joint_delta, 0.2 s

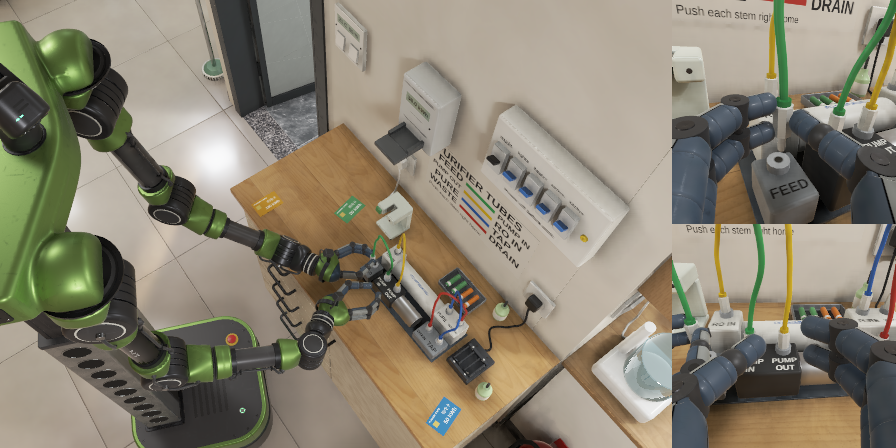R joints 1 -4 81 83 -58 -7, 605 -94 995, 94 30 -18, 33 -94 12, 25, tips 0 -22 146, 12 20 146, -12 21 147. L joints -21 6 53 144 -36 -61, 631 21 955, 100 -2 0, -2 -100 -2, 8, tips 0 12 145, 12 -13 146, -12 -13 146. Torso joints 792. Base. Camera 397 -701 2511, 9 48 -87, 98 -22 -1

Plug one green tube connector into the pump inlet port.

R500499501500500499499t500500500i500500500m500500500 L501509484504495494492t500477488i500519491m500522489 B500500500
